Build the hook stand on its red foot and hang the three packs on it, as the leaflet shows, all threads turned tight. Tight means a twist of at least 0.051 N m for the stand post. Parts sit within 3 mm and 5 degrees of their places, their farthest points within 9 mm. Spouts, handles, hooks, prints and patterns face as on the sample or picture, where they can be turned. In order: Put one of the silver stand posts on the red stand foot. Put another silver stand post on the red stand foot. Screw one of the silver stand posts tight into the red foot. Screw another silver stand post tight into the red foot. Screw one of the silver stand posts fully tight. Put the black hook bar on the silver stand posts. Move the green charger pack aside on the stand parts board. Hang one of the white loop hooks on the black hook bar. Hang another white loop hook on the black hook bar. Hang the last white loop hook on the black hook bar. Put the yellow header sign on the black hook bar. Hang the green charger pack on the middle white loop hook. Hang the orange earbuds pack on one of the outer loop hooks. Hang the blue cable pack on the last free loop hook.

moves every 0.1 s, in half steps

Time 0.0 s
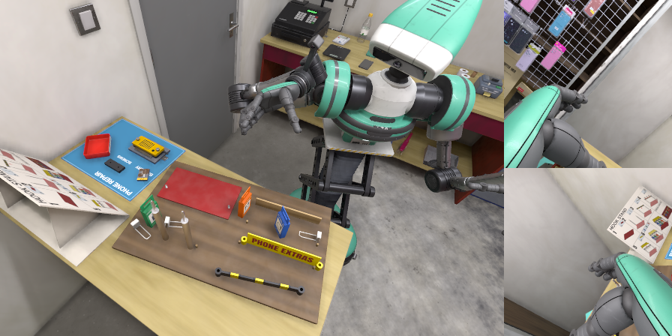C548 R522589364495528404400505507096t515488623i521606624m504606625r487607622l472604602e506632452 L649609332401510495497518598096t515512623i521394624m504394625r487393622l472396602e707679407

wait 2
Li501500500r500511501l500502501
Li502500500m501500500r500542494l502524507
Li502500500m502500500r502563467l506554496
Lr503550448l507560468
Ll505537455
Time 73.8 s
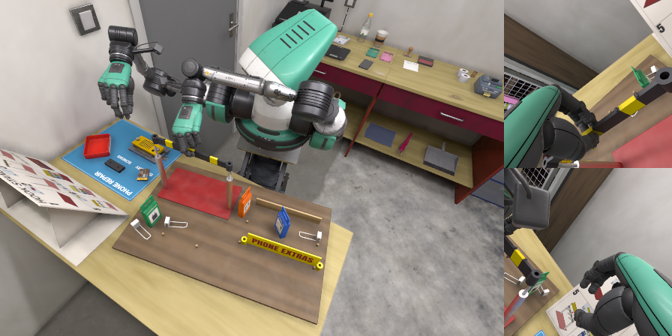C548 R423621409501594466502466406030t514525624i524569625m506570625r490540566l478539559e417650499 L469635385516598486529509595001t515463624i523448625m506446625r490457556l478458551e552595398

L500500498498494500500
L500500498498494500500
L500500498498496500500
L500504500
L500508500
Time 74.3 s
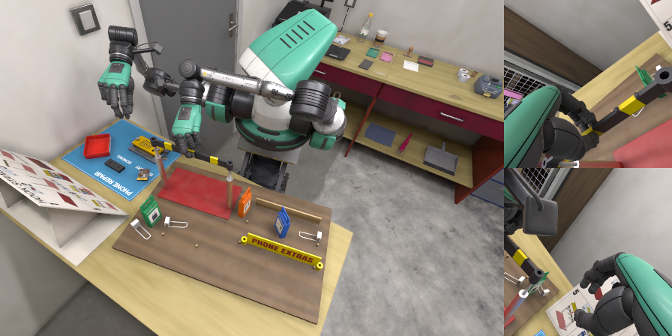C548 R422621409501594466502466406030t514525624i524569625m506570625r490540566l478539559e417650499 L469636385517597486525510596001t515463624i523448625m506446625r490457556l478458551e550595399

L500510500500498500500
L500508500
L500510500
L500510500
L502510500
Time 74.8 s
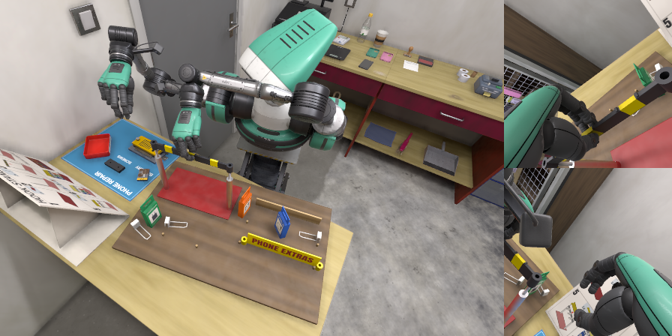C548 R422621409501594466502466406030t514525624i524569625m506570625r490540566l478539559e417650499 L469639385517598486524510596001t515463624i523448625m506446625r490457556l478458551e550596398

L502508500
L502508500
L500510500
L500510500
L500510502
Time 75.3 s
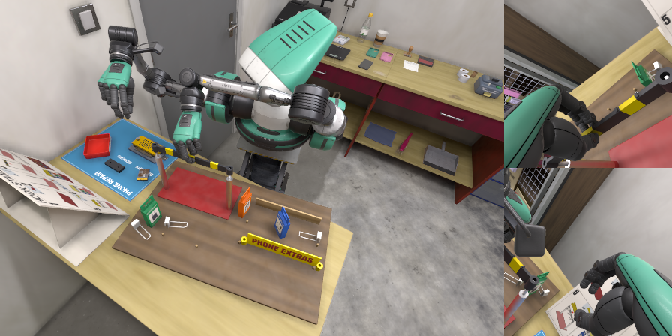C548 R423621409501594466502466406030t514525624i524569625m506570625r490540566l478539559e417650499 L469642385517598486524510596001t515463624i523448625m506446625r490457556l478458551e550597397

L501508502
L501510502
L502510500
L500510500
L500508500
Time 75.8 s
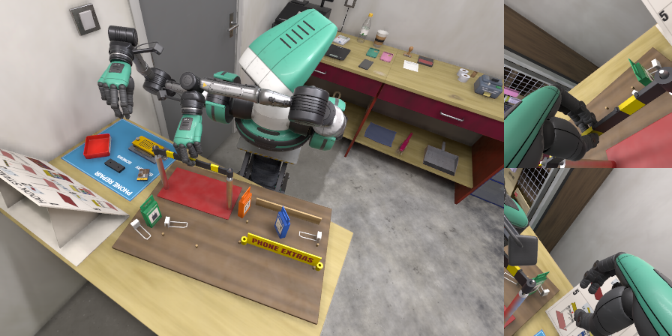C548 R422621409501594466502466406030t514525624i524569625m506570625r490540566l478539559e417650499 L469645385517597486524510596001t515463624i523448625m506446625r490457556l478458551e550598396

L500508502
L501510502
L501510502
L500508500
L500508500e501496504
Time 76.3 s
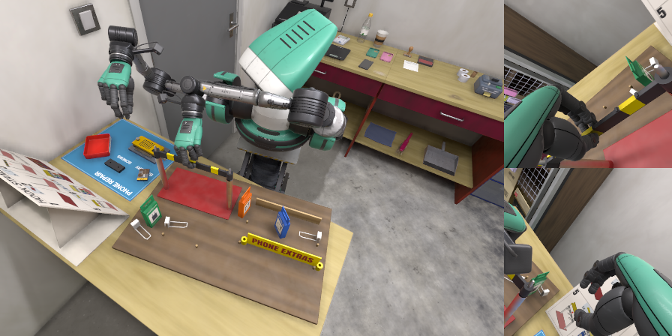C548 R422621409501594466502466406030t514525624i524569625m506570625r490540566l478539559e417650499 L469648385517598486525510596001t515463624i524448625m506446625r490457556l478458551e549598396

Le501496502
hold
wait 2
Lt501490497i498507498m500504498
Lt500496499i500502499m500501499
Lt500501500i500499500m500499500
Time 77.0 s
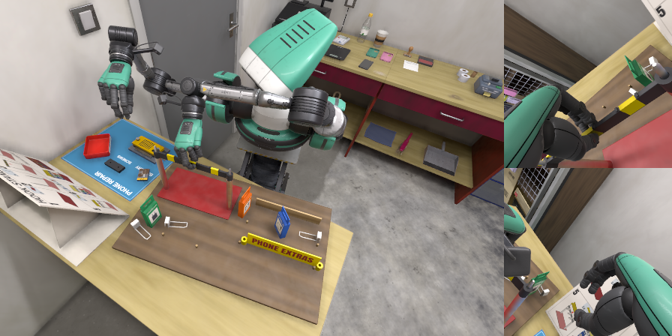C548 R422621409501594466502466406030t514525624i524569625m506570625r490540566l478539559e417650499 L469649385517598486525510596002t514464624i523447626m506445625r490457556l478458551e549598396

L502500500t500501500m500499500
Lt500502500i500498500m500498500
Lt500502500i500498500m500498500
Lt500505500i500493500m500494500r500501501l500501501
Li500492500m500494500r500501502l500501504
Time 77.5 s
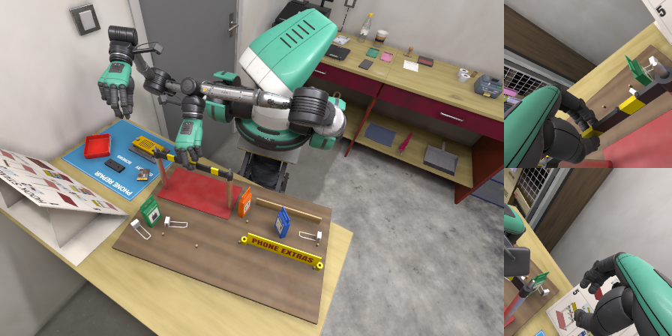C548 R423621409501594466502466406030t514525624i524569625m506570625r490540566l478539559e417650499 L470649385517598486524510596012t514468624i524442626m506440625r490458556l478459552e550598396

Lt501503500m500495500r500502506l500501503
Lr500501504l501501505
L500496502r501503504l501501504
L500480502r500502503l501501504
L498462500500502502500t500502500i500498500m500498500r500501503
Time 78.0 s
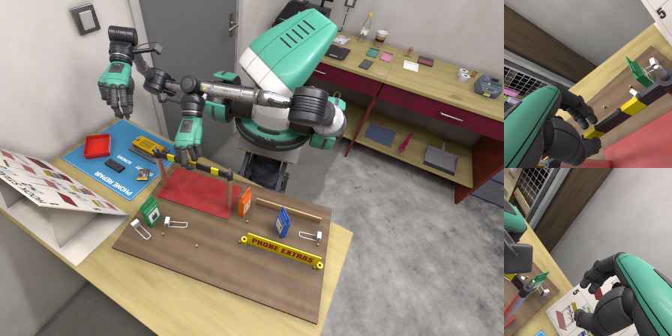C548 R422621409501594466502466406030t514525624i524569625m506570625r490540566l478539559e417650499 L469646385517598486525510596018t515470624i524437626m506437625r490461563l479461558e550598396

L495450488502502507500t500507500i500492500m500492500
L485452476509504514500t500513500i500487500m500487500
L465470450516510527500t500516500i500484500m500484500r500499501
L445496429520514538500t500518500i500483500m500483500e523526454
L431526428520518538500i500488500m500488500r500499501
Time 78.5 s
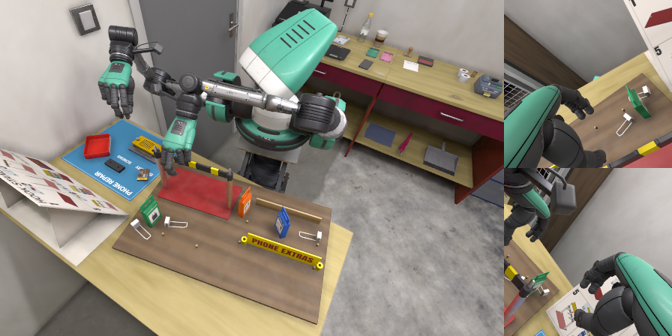C548 R423621409501594466502466406030t514525624i524569625m506570625r490540566l478539559e417650499 L460639374496600496531505595059t515490625i524416626m506416625r490460565l479461559e553599391

L424548440517518533500r500500501
L426570455512516526500r500500501
L435580464510514519500e475576467
L446568460507514512500
L455548454507514506500
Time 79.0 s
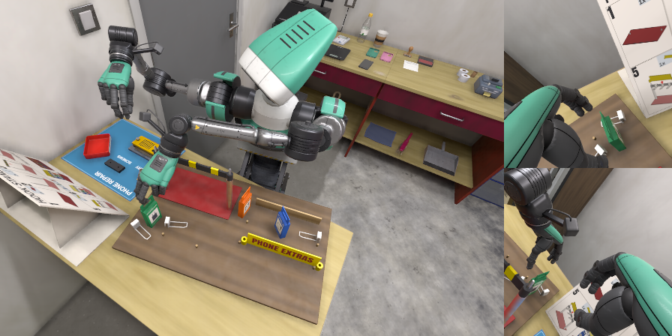C548 R422621409501594466502466406030t514525624i524569625m506570625r490540566l478539559e417650499 L443656363480598509543501590068t515495625i524412626m506412625r490460566l479461559e549616383

L469534466503510503500
L482528488
L494518501498502500500
hold
hold
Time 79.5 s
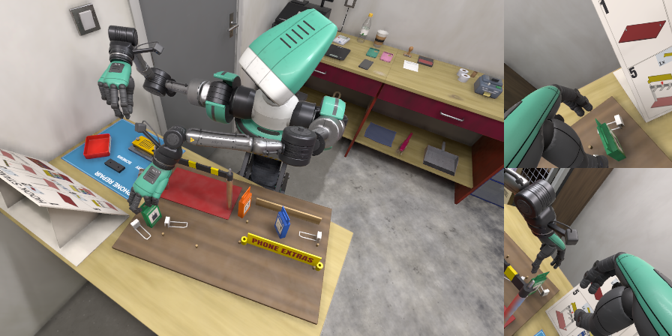C548 R423621409501594466502466406030t514525624i524569625m506570625r490540566l478539559e417650499 L440661360480598510546500589068t515495625i524412626m506412625r490460566l479461559e545621383

hold
L498514500
L496528501
L495540503e498532491
L496542501
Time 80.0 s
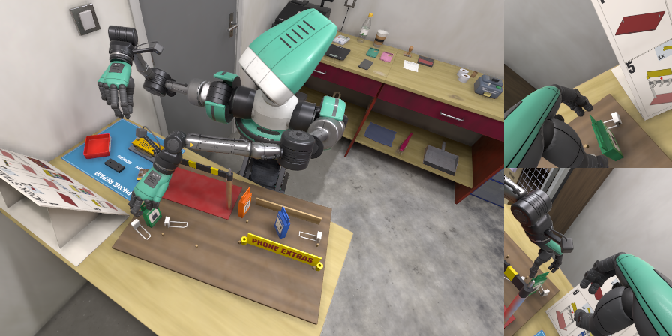C548 R422621409501594466502466406030t514525624i524569625m506570625r490540566l478539559e417650499 L439667360480598510547500589068t515495625i524412626m506412625r490460566l479461559e545624382

L496544501
L495542503
L495534503e497530495
L497524503500500502500e498528493
L500514502
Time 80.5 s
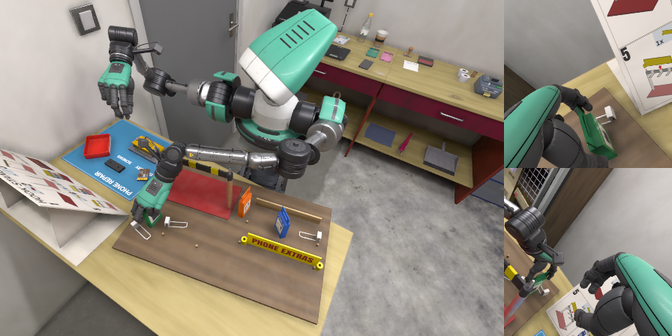C548 R422621409501594466502466406030t514525624i524569625m506570625r490540566l478539559e417650499 L438676361480597510547501588068t515495625i524412626m506412625r490460566l479461559e544632381

L500504500
hold
Lt500497500i500501500m500503500
Lt500495500i500503500m500505500
Lm500505500
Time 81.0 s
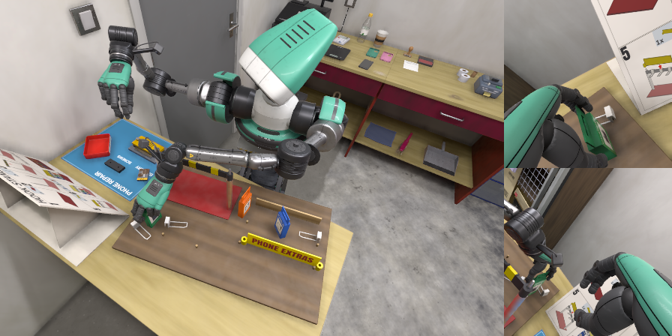C548 R423621409501594466502466406030t514525624i524569625m506570625r490540566l478539559e417650499 L438676361480597510546501589062t515491625i524414626m506416625r490460566l479461559e544632380

Lt500496500i500503500m500505500
Lt500496500i500503500m500505500
Lt500496500i500504500m500505500
Lt500496500i500504500m500505500
Lt500496500i500504500m500505500
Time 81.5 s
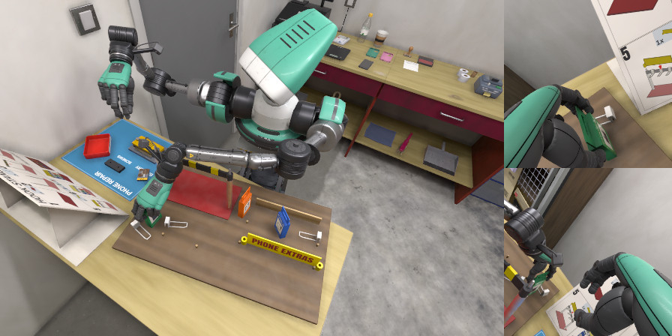C548 R423621409501594466502466406030t514525624i524569625m506570625r490540566l478539559e417650499 L438676361480597510546501589051t515487625i524420626m506422625r490460566l479461559e544632380

Lt500501500i500505500m501500500
Li500506500m500499500
Li500506500
Lt500496500i500501500m500502500
Lt500491499i500502499m500504499r500499499l500500499
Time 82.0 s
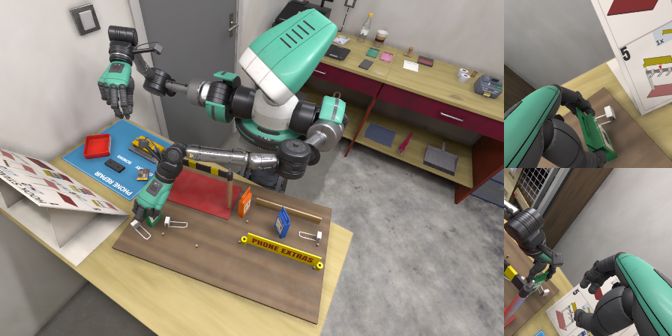C548 R423621409501594466502466406030t514525624i524569625m506570625r490540566l478539559e417650499 L438676361480597510546501589050t515488625i524424626m506423626r490460566l479461559e544632380

Lt501486499i499504499m500506499r500500497l501500497
Li499506499
Lt501488499i499507499m500507499r500500497l501499497
Lr500500497
Lr500500497l500500498
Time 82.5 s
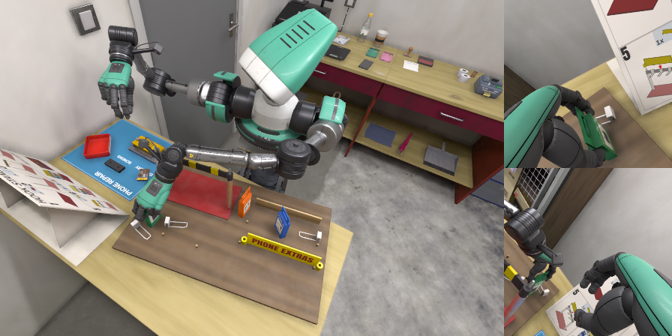C548 R423621409501594466502466406030t514525624i524569625m506570625r490540566l478539559e417650499 L438676361480597510546501589047t515486625i524424625m506424626r490460561l479460555e544632380

Lt501488498r500500497l500500498
L500496500
L502478500500502500500r500499497l500499498
L505456497500506500500
L517436481500516500500
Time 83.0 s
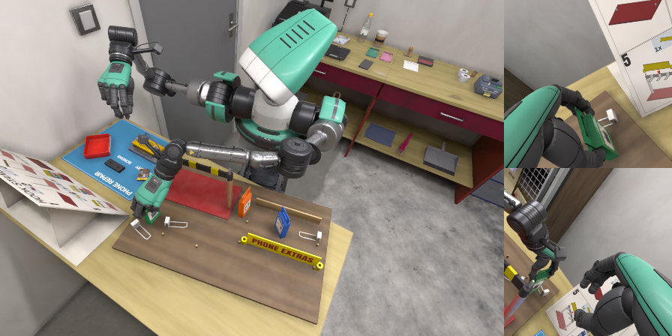C548 R422621409501594466502466406030t514525624i524569625m506570625r490540566l478539559e417650499 L438670360480597510549501587047t515486624i524424625m506424626r490459557l479459552e545631380

L529430464502528500500r499499499l500499499
L548438439502542500500e551488467
L564456423500550500500e560488463
L578470422500556500500r500499499e571502462
L590482433502556500500e571518462
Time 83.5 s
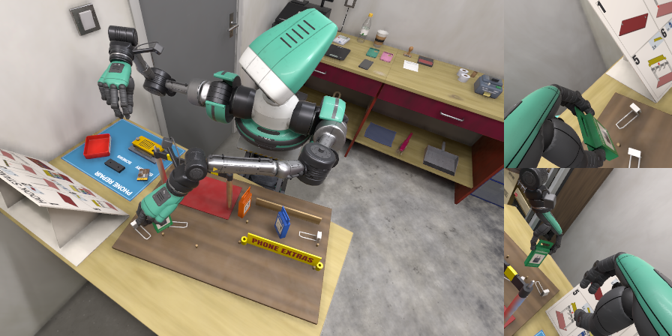C548 R423621409501594466502466406030t514525624i524569625m506570625r490540566l478539559e417650499 L454658344486597518579500561047t515486624i524424625m506424626r490458556l478458551e558628373

L601492446502556500500
L606498454500556502500
L608506460500554502500
L607518464500552500500
L605530466500552498500
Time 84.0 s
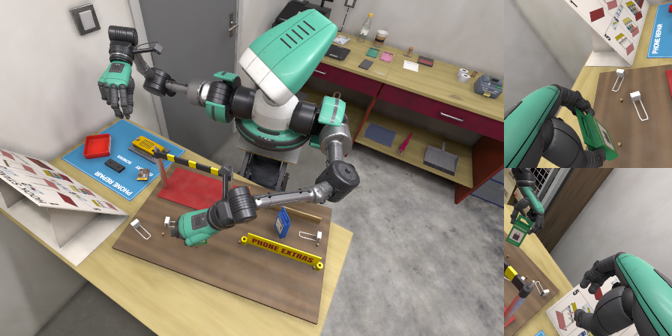C548 R423621409501594466502466406030t514525624i524569625m506570625r490540566l478539559e417650499 L482660333495597522598501518047t515486624i524424625m506424626r490458556l478458551e575637365

L600540469500550498500
L587546474502544500500
L569548480502534500500
L542544488500522498500
L520532495500512498500
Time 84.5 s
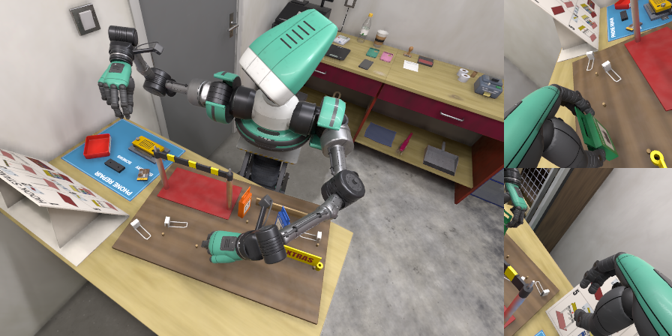C548 R423621409501594466502466406030t514525624i524569625m506570625r490540566l478539559e417650499 L500671328502597523599501488047t515486624i524424625m506424626r490458556l478458551e582645364

L506518499
hold
hold
hold
L500502500498500500500
L501504502496500499500
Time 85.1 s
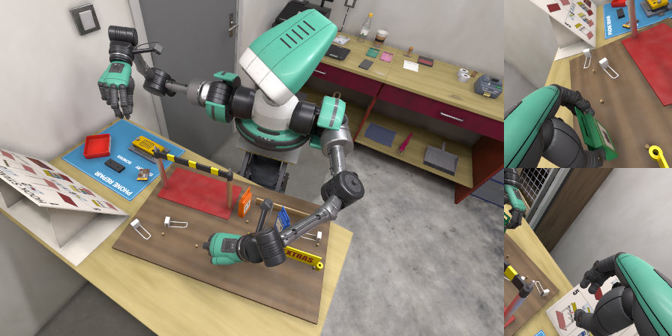C548 R423621409501594466502466406030t514525624i524569625m506570625r490540566l478539559e417650499 L500673328503598522599500487047t515486624i524424625m506424626r490458556l478458551e582646364

L501506502494500499500
L501508502494500501500
L501508502496500501500
L502510500
L502510500498500500500
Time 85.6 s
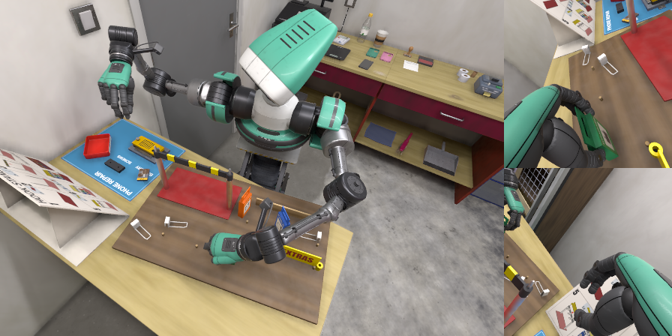C548 R423621409501594466502466406030t514525624i524569625m506570625r490540566l478539559e417650499 L500676328503598519599500487047t515486624i524424625m506424626r490458556l478458551e585647363

L500510500
L500506500
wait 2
Lt500494500i500503500m500503499
Lt500499500i500500501m500501500
Lt500501500i500499500m500499500
Lt500501500i500498500m500498500
Lt500502500i500498499m500497500
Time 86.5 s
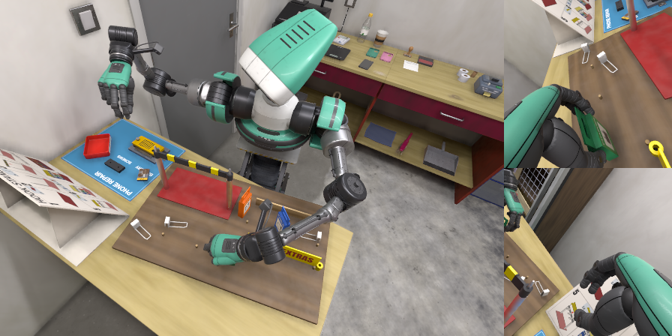C548 R423621409501594466502466406030t514525624i524569625m506570625r490540566l478539559e417650499 L501677328503598518599500487051t515488624i524422626m506422626r490458556l478458551e585648363

Lt500502500i500497500m500497500
Lt500507500i500492500m500492500r500500503l500501501
Lt500505500r500501504l501502505
Lt500502500r500503505l500501504
Lr500501505l500501502
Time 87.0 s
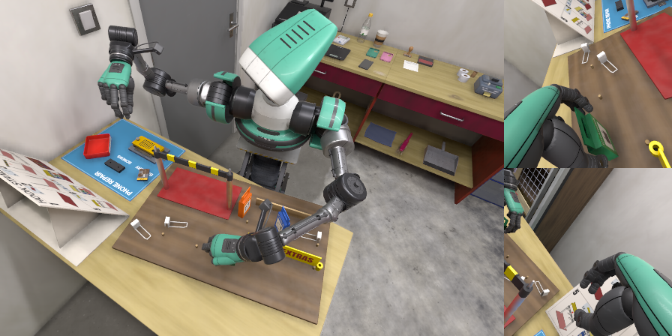C548 R423621409501594466502466406030t514525624i524569625m506570625r490540566l478539559e417650499 L500677328503598518599500487064t515493624i524414626m506414626r490460561l478460555e585648363

Lr500500504l500500502
Lr500499503
Lr500500502
Lr500500502l500500502
hold
L500488500
L499470496l501500501
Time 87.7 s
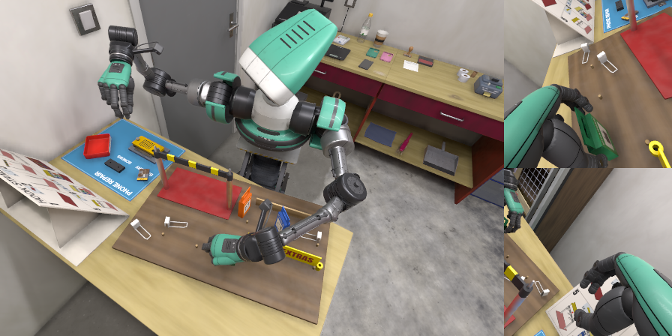C548 R423621409501594466502466406030t514525624i524569625m506570625r490540566l478539559e417650499 L501676328503598518599499487064t515493624i524414626m506414626r490459566l478460558e585648363

L499454494e488466499
L500448492e484464500
L504446493498500501500t500494500i500505500m500506500
L512446493495502503500t500489500i500510500m500511500
L538452495488502505500t500488500i500511500m500512500
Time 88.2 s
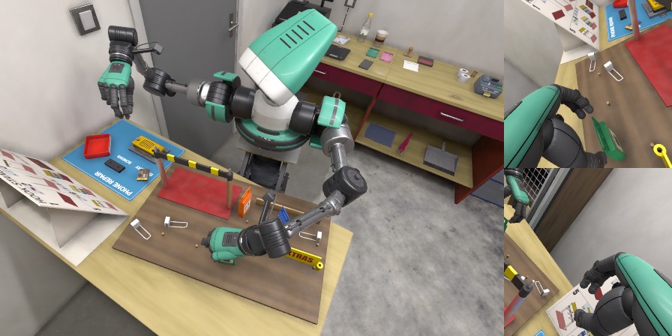C548 R422621409501594466502466406030t514525624i524569625m506570625r490540566l478539559e417650499 L501663326502599517599500487053t515488624i524419626m506419626r490459566l479460559e583641364

L575468504481504510500t500489500i500512500m500512500
L605490515474504514500t500491500i500506500m500506500e639524505
L618508524468506513500t500498500i500505500m500505500e657532523
L620518531467506510500t500497500e651530540
L619520529468506507500t500497499i500504499m500503499r500500499e639526554
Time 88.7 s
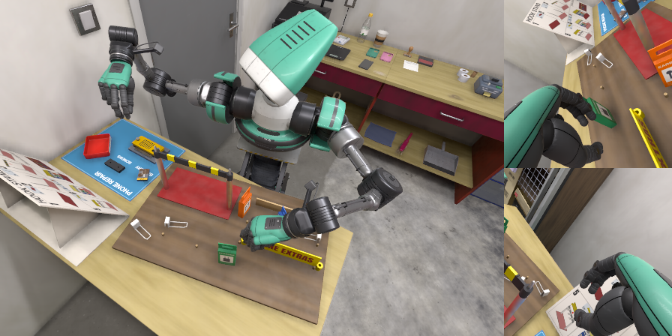C548 R423621409501594466502466406030t514525624i524569625m506570625r490540566l478539559e417650499 L526661329493599492598506482031t515477625i524431626m506431626r490459566l479460559e615646368

L618518522472504504500t500499500i500501500m500500499r500501500e623514563
L619518518479504501500t500499500e611508570
L616518522485502501500m500499500
L613528534488502499500
L604538546484502496500
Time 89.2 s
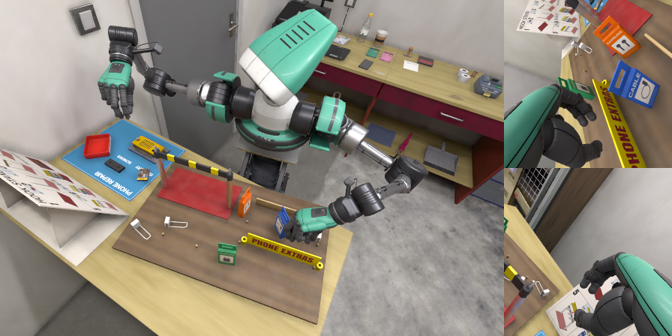C548 R423621409501594466502466406030t514525624i524569625m506570625r490540566l478539559e417650499 L555666336491596474598504478028t515475624i524432626m506432625r490460566l479460559e644648387

L595546558477504494500
L582552561475506492500
L569554554478506490500
L548550538483504492500
L528542521491502496500
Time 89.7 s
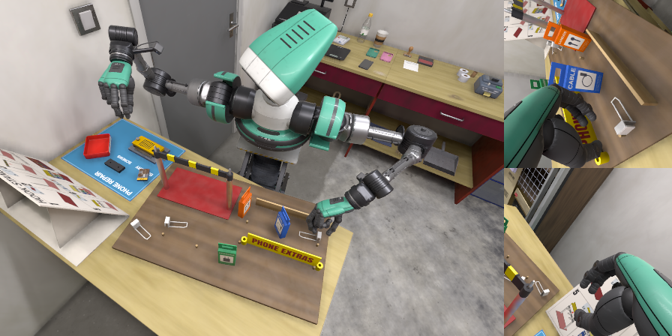C548 R423621409501594466502466406030t514525624i524569625m506570625r490540566l478539559e417650499 L575679349495589456596493474028t515474624i524432626m506432625r490460566l479460559e660639416

L512528509497502497500
hold
L500502500
hold
hold
L500512502
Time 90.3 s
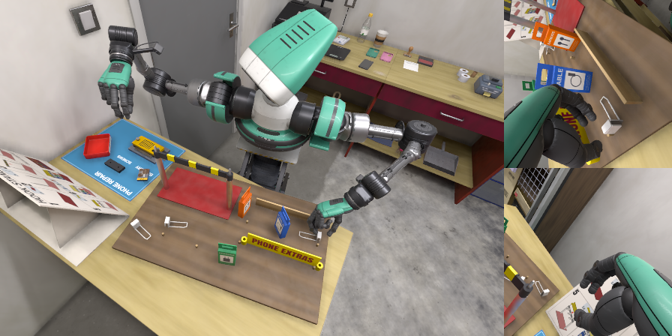C548 R423621409501594466502466406030t514525624i524569625m506570625r490540566l478539559e417650499 L576682350496589454596491474028t515474624i524432626m506432625r490460566l479460559e661638419

L499526506502500499500
L499534506
L499534504
L500528500
L500522500
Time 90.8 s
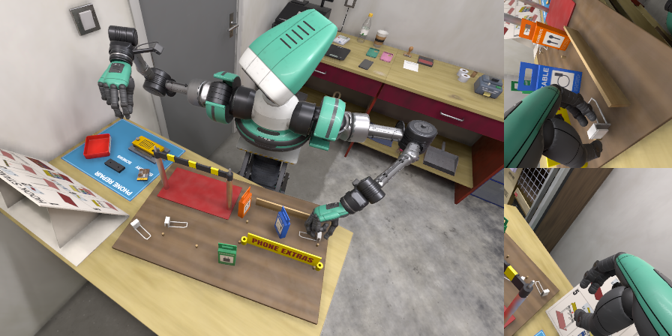C548 R423621409501594466502466406030t514525624i524569625m506570625r490540566l478539559e417650499 L576690351496589455596491473028t515474624i524432626m506432625r490460566l479460559e661638419

L500512500
hold
hold
Lt500497500i500504500m500502501
Lt500495500i500506500m500504501
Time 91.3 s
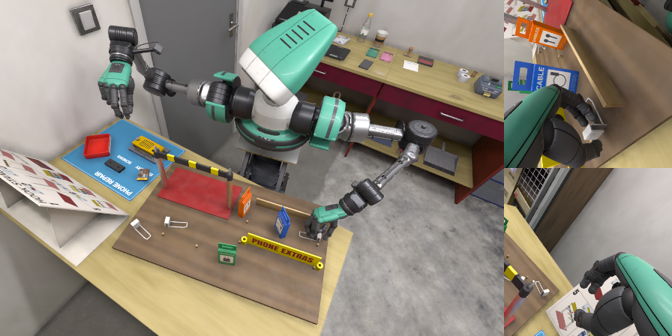C548 R423621409501594466502466406030t514525624i524569625m506570625r490540566l478539559e417650499 L576692351496589455596491473025t515473624i524434626m506433626r490460566l479460559e661638419

Li500506500m500505500
Lt500496500i500506500m500506500
Lt500496500i500506500m500506500
Lt500496500i500507500m500506500
Lt500496500i500507499m500506499
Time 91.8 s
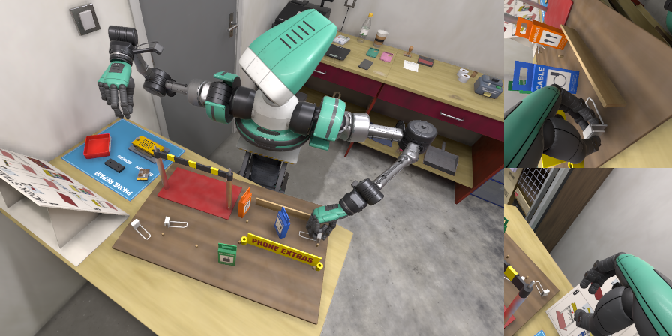C548 R423621409501594466502466406030t514525624i524569625m506570625r490540566l478539559e417650499 L576691351496589455596491473011t515468625i524443626m506441626r490460566l479460559e661638419

Lt500501500i500502499m500506499
Lt500496499i499503499m500502499
Lt501490497i499504499m500502499r500499498l500500499
Lt501485496i498506498m499503498r500500497l500500497
Lr500500497
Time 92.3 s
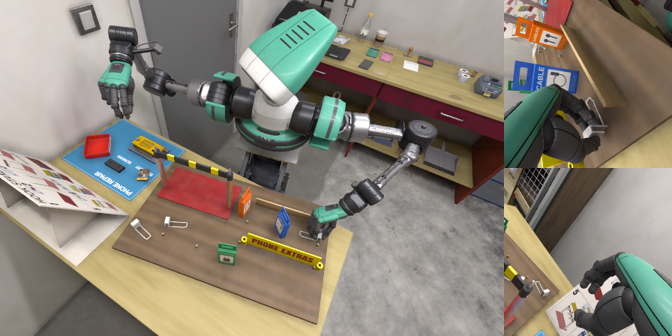C548 R423621409501594466502466406030t514525624i524569625m506570625r490540566l478539559e417650499 L576691351496589455596491473008t515467624i524444626m506443626r490460564l479460557e661638419

Li498507497m499506497r500500497l501500498
Lr500500497l501499498
Lr500500497l501499498
Lr500500497l500500498
Lr500500497l500500498
L500494500
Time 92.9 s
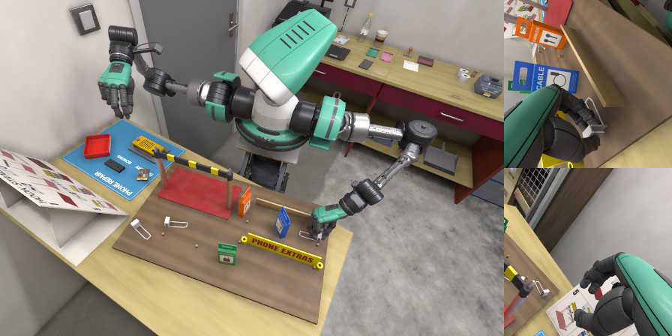C548 R423621409501594466502466406030t514525624i524569625m506570625r490540566l478539559e417650499 L576691351496589455596491473008t515467624i524444626m506443625r490460559l479460553e661638419

L498474501500504500500r500499498l500499498
L493450502500510500500
L478424505500524502500
L463408508501538504500r499499499l500499499
L453400509503552505500
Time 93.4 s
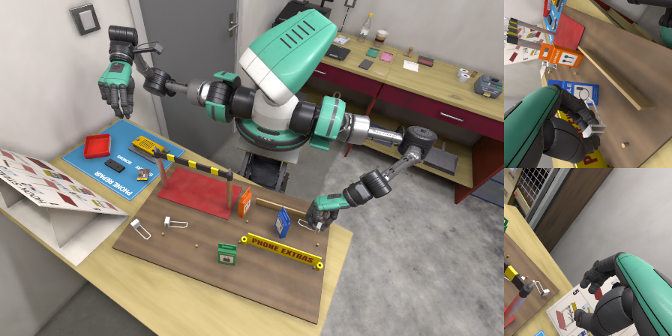C548 R423621409501594466502466406030t514525624i524569625m506570625r490540566l478539559e417650499 L570675352486589457589492455008t515467624i524444626m506443625r490459557l478458551e659640414

L449402508503558503500
L444408509503562503500i499507498r500498499e444524392
L442414509503562503500
L440418510503562503500
L434426511503560503500
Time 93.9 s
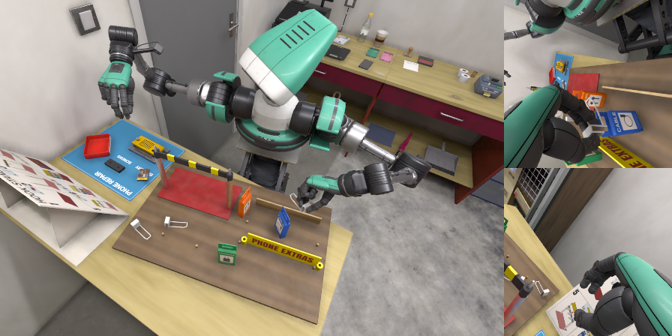C548 R423621409501594466502466406030t514525624i524569625m506570625r490540566l478539559e417650499 L555652355464590474552496415008t515467624i524444626m506443625r490457556l478458551e644645387

L423436512503560503500
L412444514504560501500
L397452518504556501500e369474429
L387456524504548501500e363466444
L384458530502538500500e365464461
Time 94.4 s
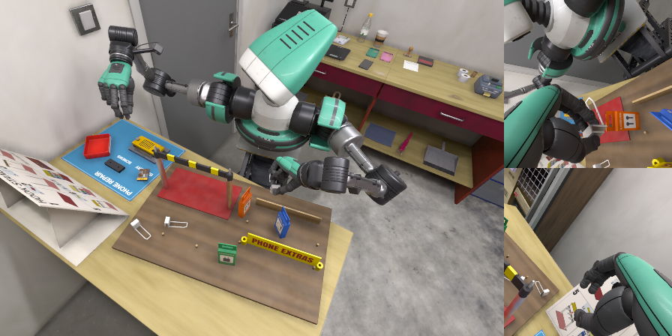C548 R423621409501594466502466406030t514525624i524569625m506570625r490540566l478539559e417650499 L530639360456590498506501400008t515467624i524444626m506443625r490457556l478458551e612640367

L385456534502532500500e373460480
L386458536502528500500
L387462541502528500500
L391476552502528500500e385460515
L395494559500526500500e402458524
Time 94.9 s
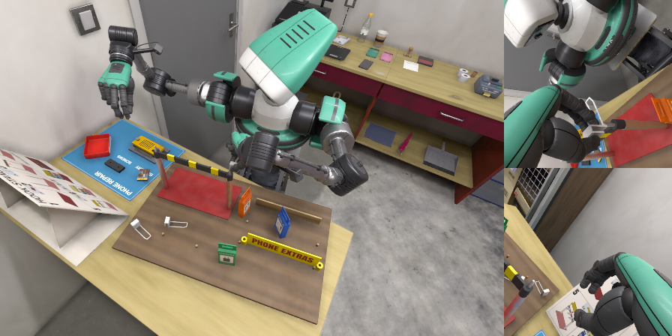C548 R422621409501594466502466406030t514525624i524569625m506570625r490540566l478539559e417650499 L501630370457590511480503402008t515467624i524444626m506443625r490457556l478458551e579630365

L415520562500520500500e432482519
L439538557500516502500e454508510
L464546537501512502500e475524502
L484534517
L497522505
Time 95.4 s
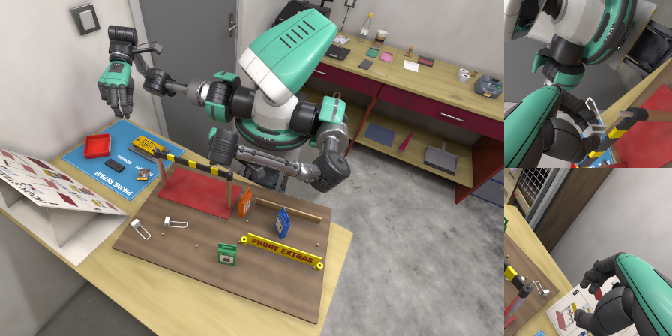C548 R423621409501594466502466406030t514525624i524569625m506570625r490540566l478539559e417650499 L488639380459590517469503405008t515467624i524444626m506443625r490457556l478458551e567630368

L501508502500500500500
hold
L500498500
hold
hold
L502502500500496498500
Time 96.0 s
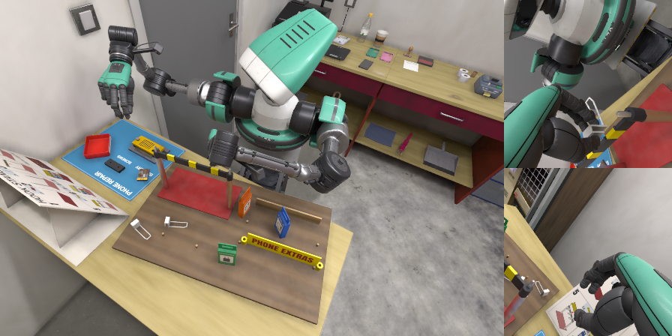C548 R423621409501594466502466406030t514525624i524569625m506570625r490540566l478539559e417650499 L489639380459590516469503405008t515467624i524444626m506443625r490457556l478458551e567631368

L500502498
L500502498499494498500m500505498
L500502498499494498500
L500502500
L500506500500496500500
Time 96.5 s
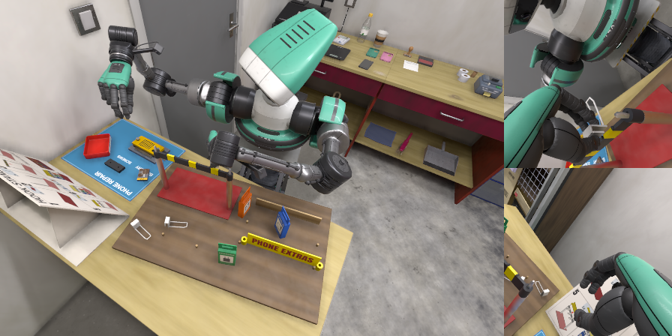C548 R423621409501594466502466406030t514525624i524569625m506570625r490540566l478539559e417650499 L489640380460590514473503404008t515467624i524444626m506443625r490457556l478458551e568631368

L500508500
L502510499
L502510500
L500510498
L499510498
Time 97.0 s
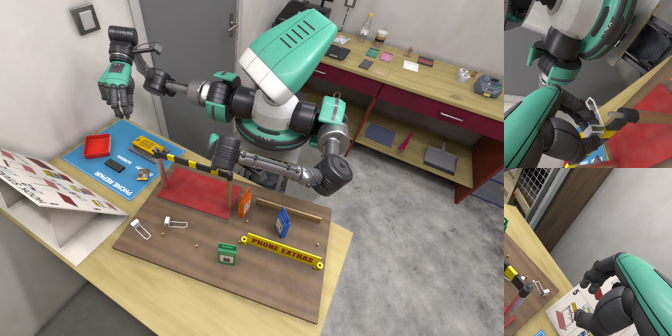C548 R423621409501594466502466406030t514525624i524569625m506570625r490540566l478539559e417650499 L489643380460590514475503403008t515467624i524444626m506443625r490457556l478458551e569633367

L499510498
L500510500
L500508500
L501510502
L501510502
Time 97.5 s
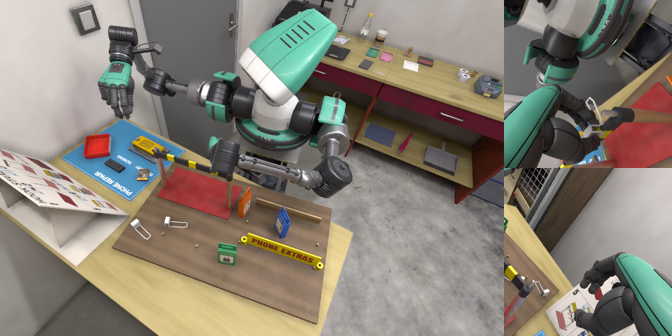C548 R423621409501594466502466406030t514525624i524569625m506570625r490540566l478539559e417650499 L489646380460590514475503403008t515467624i524444626m506443625r490457556l478458551e570634367

L501510502
L501510502
L501510502
L501510502e507498498
L501508502
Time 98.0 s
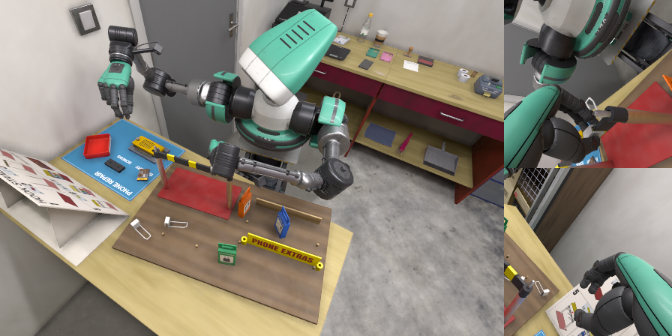C548 R423621409501594466502466406030t514525624i524569625m506570625r490540566l478539559e417650499 L489648380460590514474503403008t515467625i524444626m506443625r490457556l478458551e571636366

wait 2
L500500502
hold
Lt501490497i499505498m500503499
Lt500497499i500502499m500501499
Lt500501500i500499500m500499500
